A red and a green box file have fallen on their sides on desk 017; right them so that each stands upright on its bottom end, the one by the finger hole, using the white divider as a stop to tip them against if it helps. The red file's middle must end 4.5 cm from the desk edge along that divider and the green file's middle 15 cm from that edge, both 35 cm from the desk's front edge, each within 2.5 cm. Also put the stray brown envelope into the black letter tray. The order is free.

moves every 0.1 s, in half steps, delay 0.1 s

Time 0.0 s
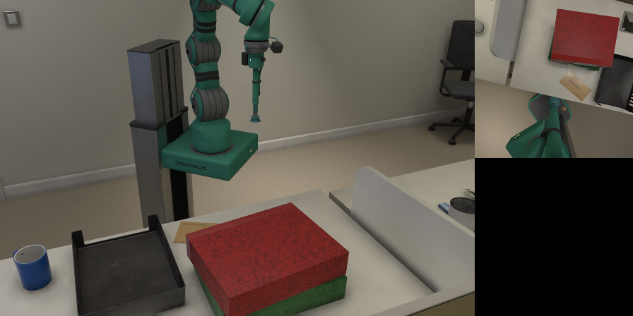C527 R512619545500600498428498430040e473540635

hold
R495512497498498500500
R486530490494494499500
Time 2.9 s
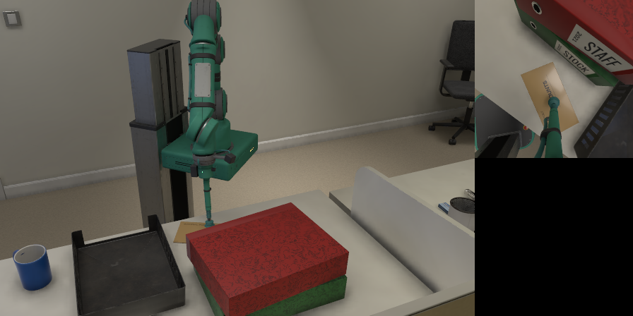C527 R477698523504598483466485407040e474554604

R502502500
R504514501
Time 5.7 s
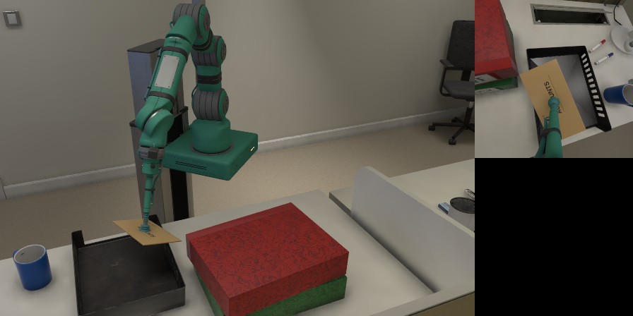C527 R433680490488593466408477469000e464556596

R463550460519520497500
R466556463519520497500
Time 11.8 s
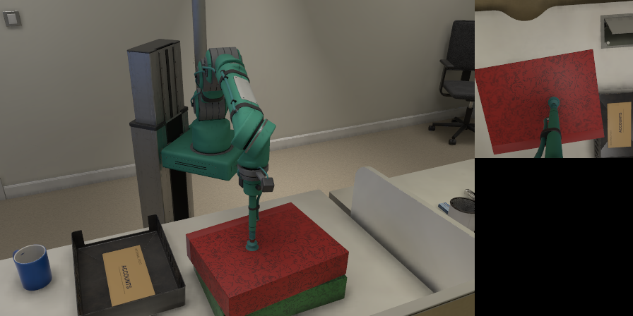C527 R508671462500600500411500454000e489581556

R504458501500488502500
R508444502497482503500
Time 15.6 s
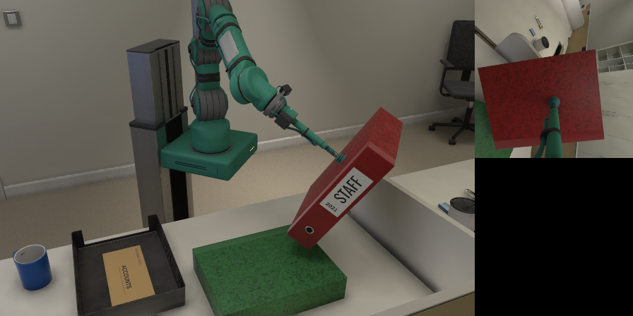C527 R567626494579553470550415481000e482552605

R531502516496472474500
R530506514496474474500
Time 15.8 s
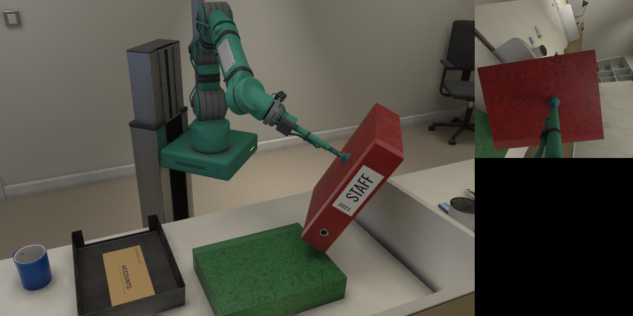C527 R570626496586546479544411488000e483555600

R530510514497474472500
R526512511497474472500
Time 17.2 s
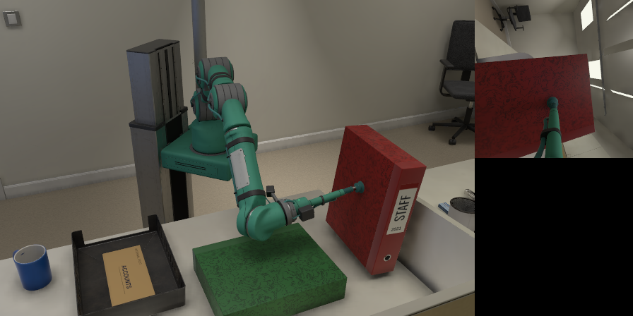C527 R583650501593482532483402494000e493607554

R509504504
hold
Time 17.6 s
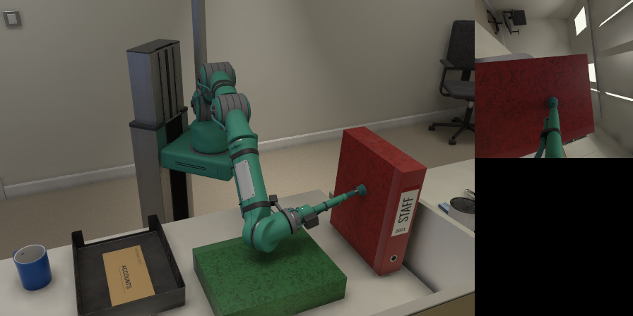C527 R584652501591478534479403492000e495614552

R503498503
R507500504499500496500
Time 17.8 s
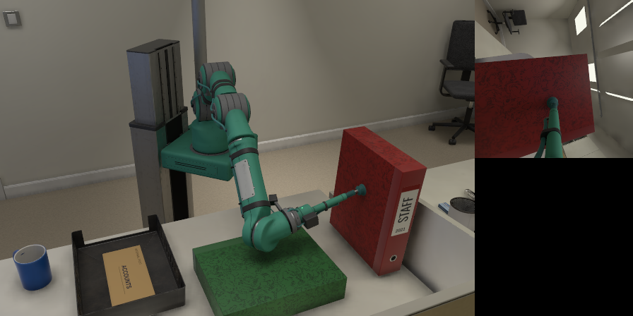C527 R584652501591478534479402492000e495613552

R511502505497498495500
R511502505497498495500
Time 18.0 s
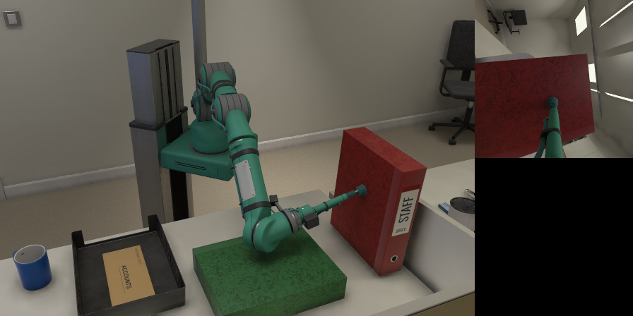C527 R585653501591478535479403493000e495614552

R511500505497500495500
R509502504499500496500
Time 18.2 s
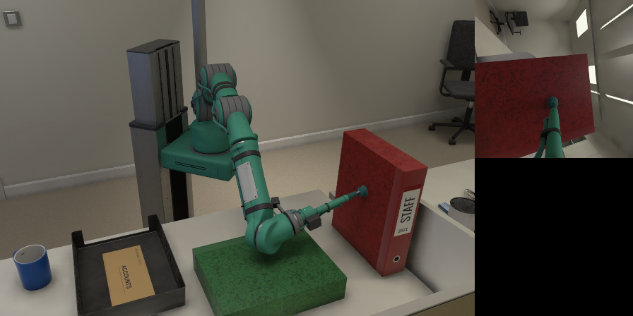C527 R586653502591478536478403494000e496615551

R507506504
R503508503
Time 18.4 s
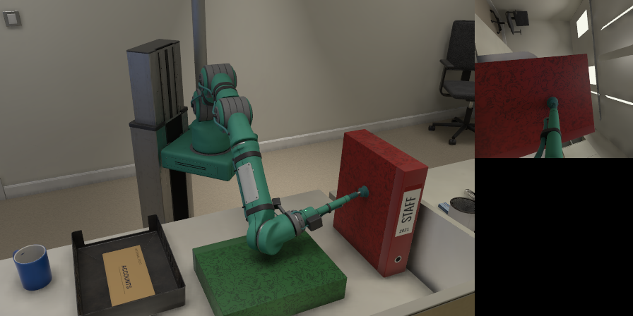C527 R587654502591477536478403495000e497616551

R501506502
R501508502
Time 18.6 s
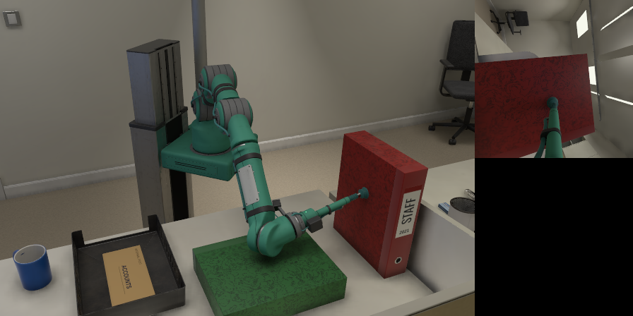C527 R587655502590477536477403495000e497617551

R502496500
R503496503
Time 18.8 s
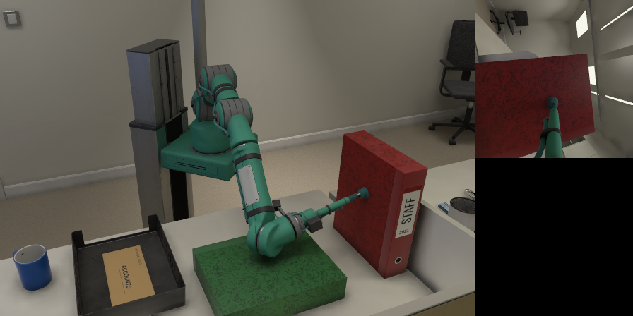C527 R587655502590477536477403495000e497617551

hold
hold
hold
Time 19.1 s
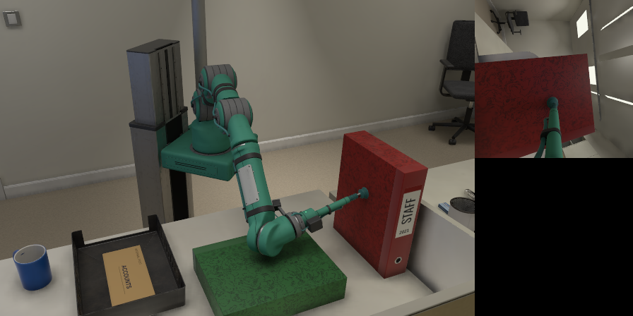C527 R587655502590477536478403495000e497617551

hold
R502500500500498500530
R502500500498498500500
hold
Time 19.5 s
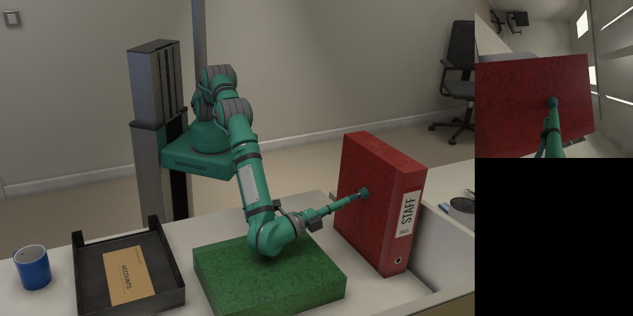C527 R587655502590478537478403495000e497617551

hold
R501500502
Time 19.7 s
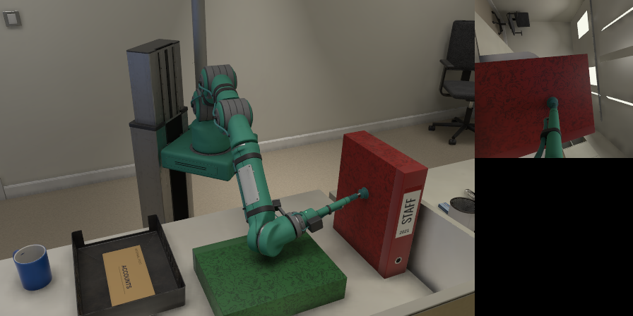C527 R587655502590478537478403495040e497617551

hold
hold
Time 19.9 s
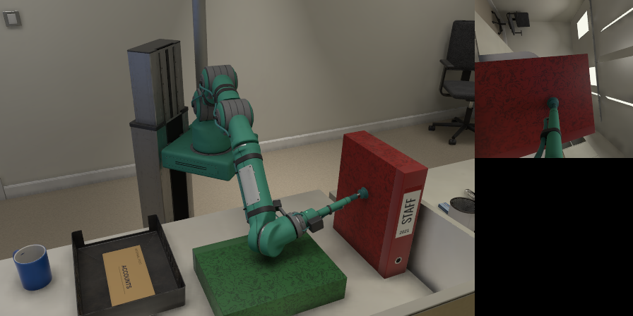C527 R587655502590478537478403495040e497618550

hold
hold
R494500500496504509500
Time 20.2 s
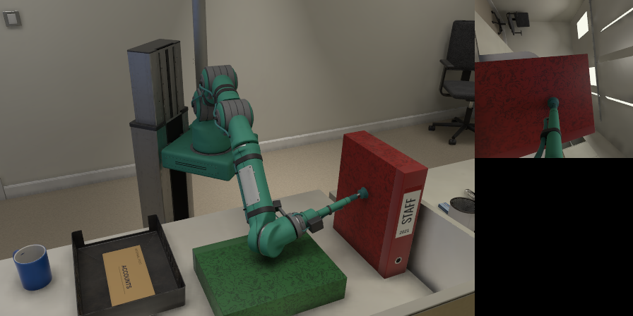C527 R587655502590477537477403495040e497618550

R484500496488510522500
R471496491484514531500
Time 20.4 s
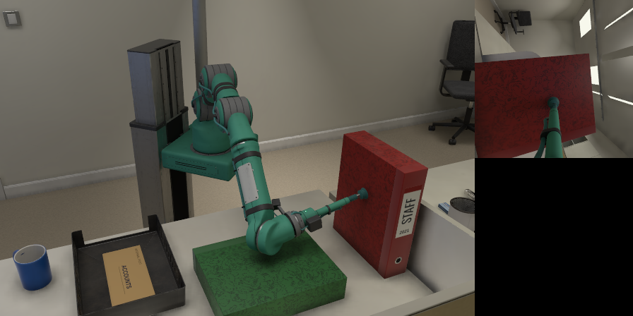C527 R586656502592482535482402498040e496616551

R462500486484514533500
R455506483486514533500
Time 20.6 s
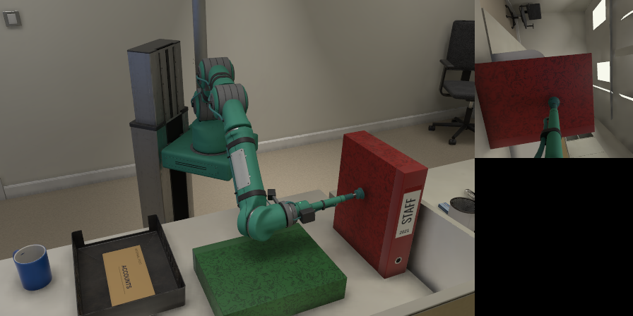C527 R583655500595495530494400505040e493607554

R450510479485514535500
R446512478485512537500
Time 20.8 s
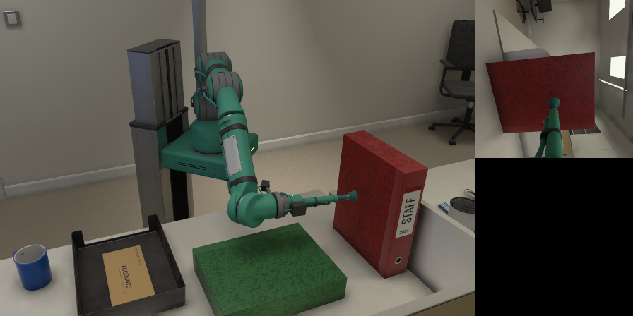C527 R578657498597508525506401510040e489599557

R440514475485510537500
R437516472487508536500
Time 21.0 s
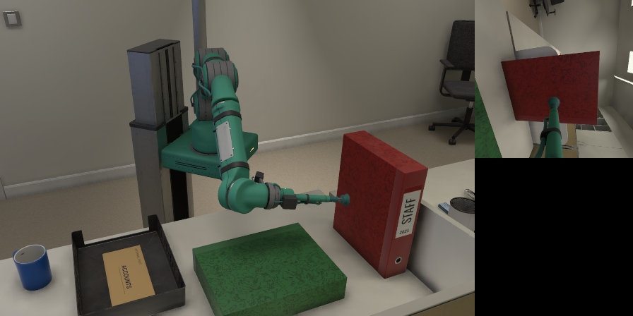C527 R571658495595523519520403515040e486592561

R433516469487508536500
R432520469486508538500
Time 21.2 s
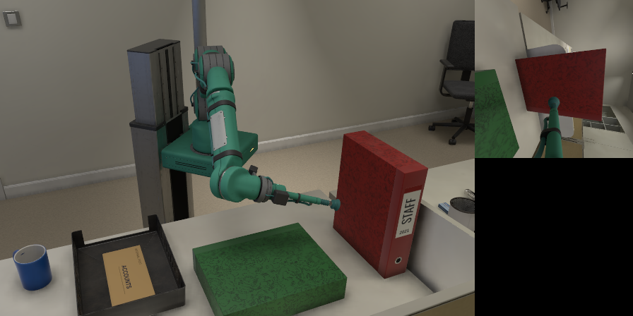C527 R564660492592535515533407518040e483587563

R427520470488506538500
R427522470488506538500
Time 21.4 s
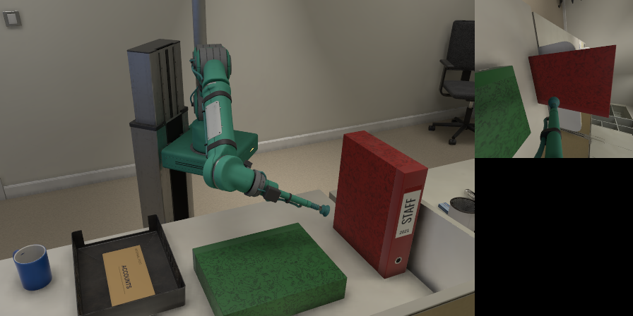C527 R557663489587548510546414522040e481583566

R426522467488506540500
R428522468488504540500
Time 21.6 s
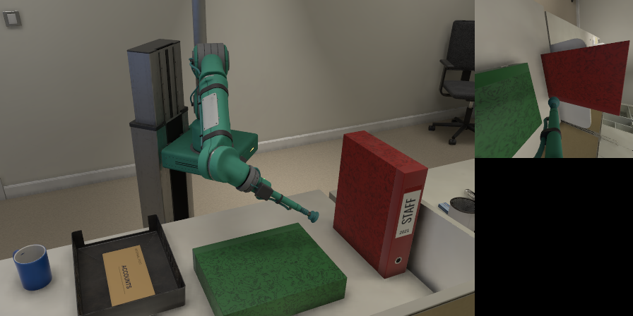C527 R548665485580560506557422524040e480580567

R430522468488502538500
R429522470490502539500
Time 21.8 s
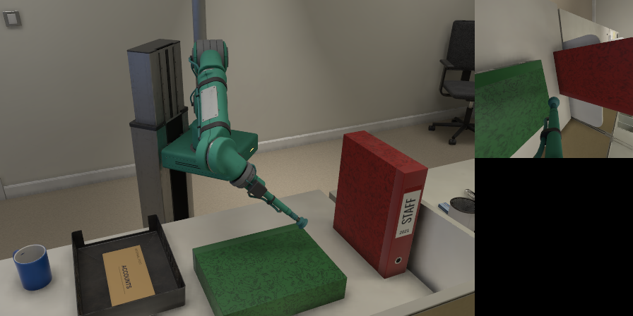C527 R540668481570571502568432526040e479577568

R431522471490504541500
R435520472492502541500
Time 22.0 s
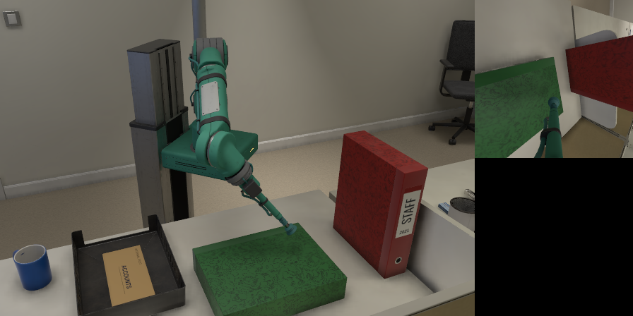C527 R532671478560580499577443528040e479576569

R437520472492500539500
R441520473492500539500
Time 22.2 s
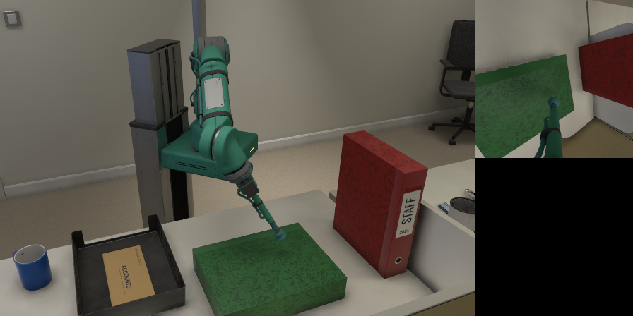C527 R525673475547588496585456529040e480575569

R446518476494498540500
R452512478498496541500
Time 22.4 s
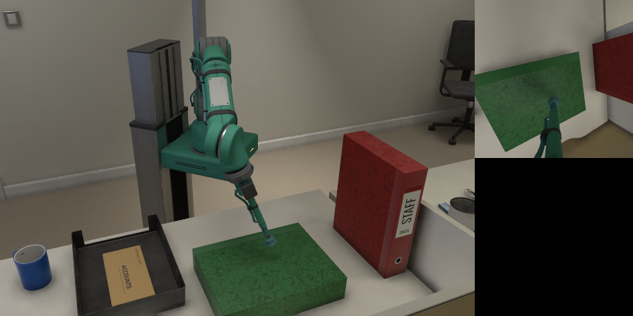C527 R519675472534594494590469530040e481575568

R457514481503494540500
R465510485507492537500
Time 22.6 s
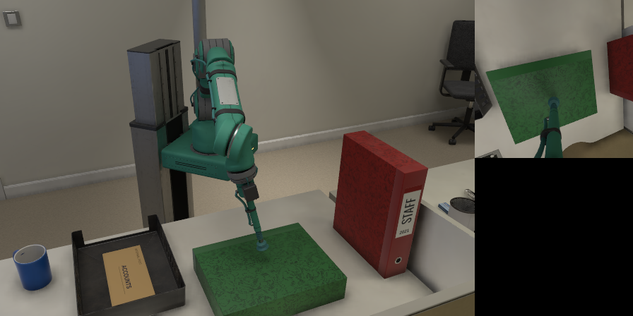C527 R514677469520598495593482532040e483576566

R473508491510490535500
R485504494506492524500
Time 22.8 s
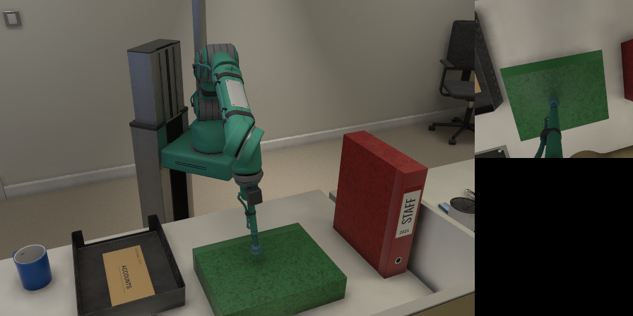C527 R510678468508600499594493535040e486579562

hold
R498498501
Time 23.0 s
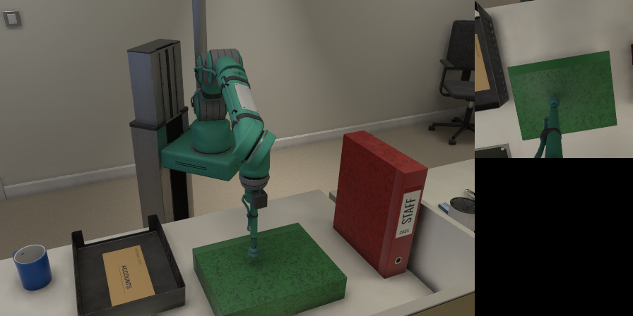C527 R509679467500600501593499537040e489582559

hold
hold
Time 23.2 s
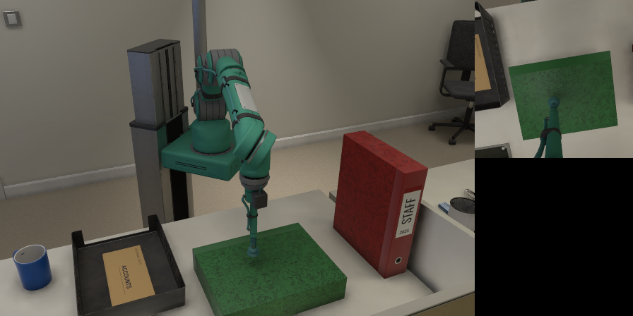C527 R509679467500600501593500537040e489582559

hold
hold
R501496502
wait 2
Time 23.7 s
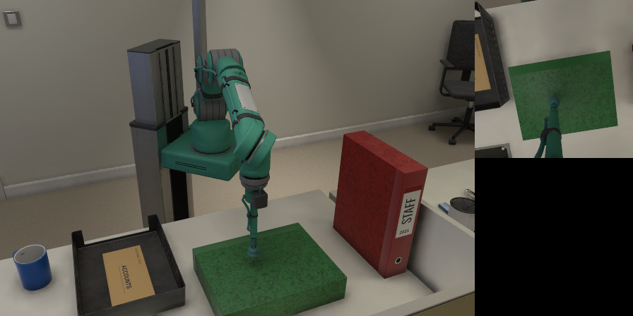C527 R509679467500600500593500537040e489582559

R502514500
R504530499500502502460
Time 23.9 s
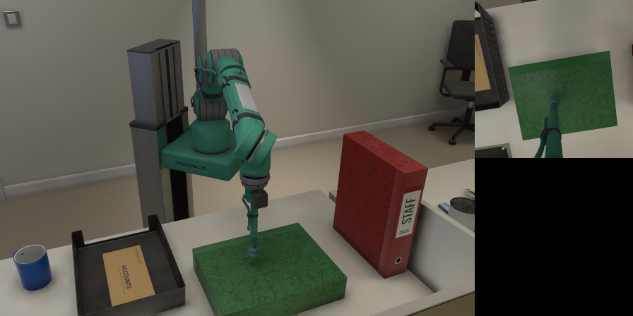C527 R509679467500600500593500537040e489582559

R505538497
R505536497
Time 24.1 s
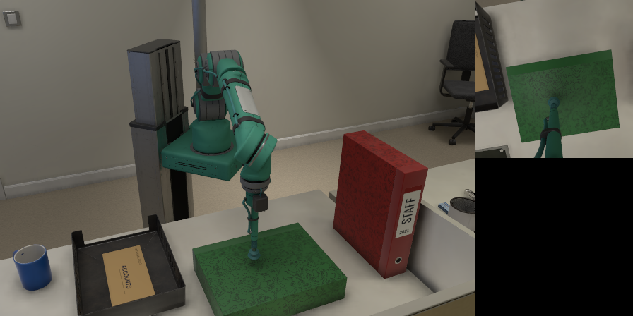C527 R509682467500600501593500536040e490584558

R502530499
R502522500
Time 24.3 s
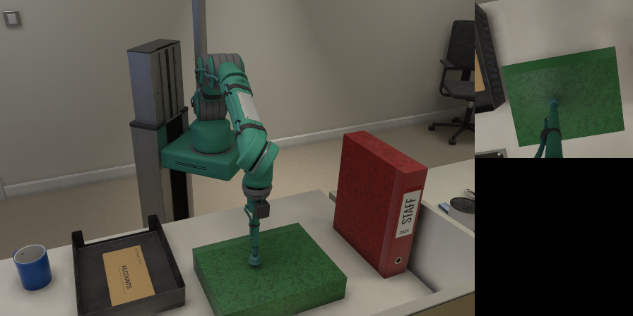C527 R510686466499600501593500536000e491586557

R500510500
hold
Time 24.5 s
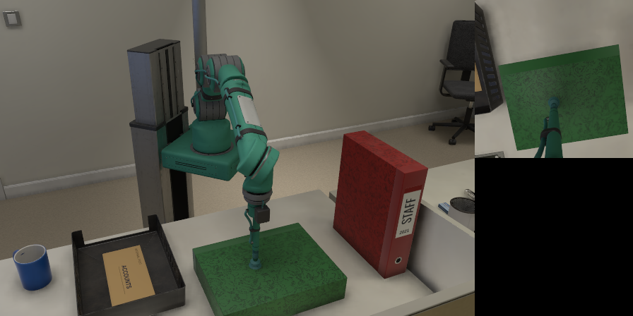C527 R510689466499600500593501536000e491587557

hold
R501494502500502500500
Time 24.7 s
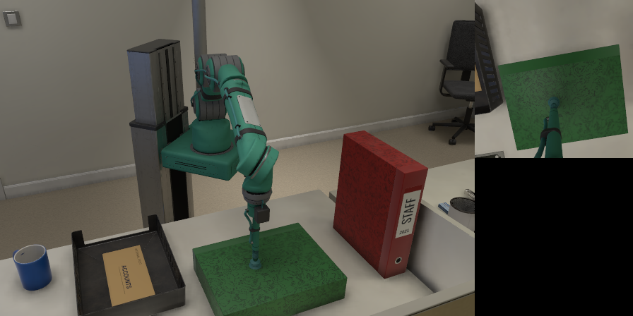C527 R510689466500600500593500536000e491587557

R501482502500504500500
R503468503500512500500
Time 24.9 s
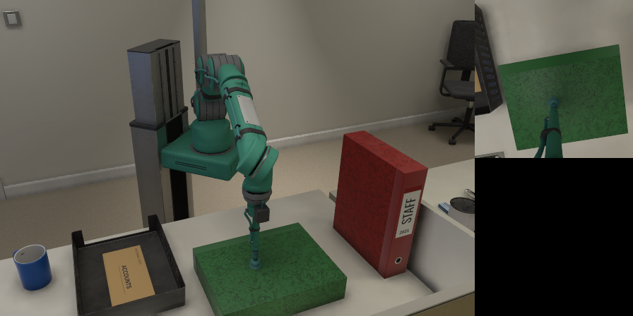C527 R510689467500600500594500535000e491586557

R503454503500520500500
R505452505500528500500
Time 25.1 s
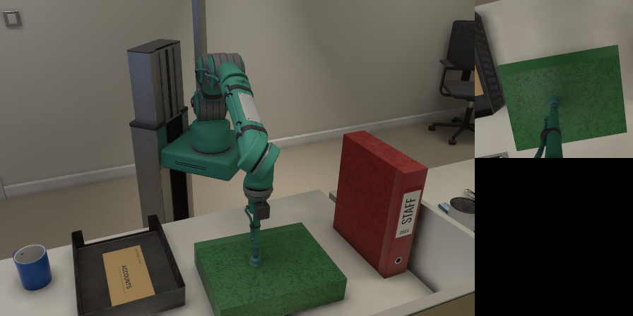C527 R511686467499600500595501530000e491585558

R506452510500534498500
R507454514500536498500
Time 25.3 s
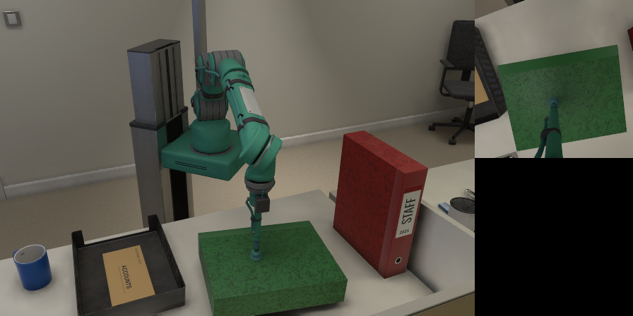C527 R511681468498600500598502518000e491583559

R507454514500536500500
R506460516502536500500
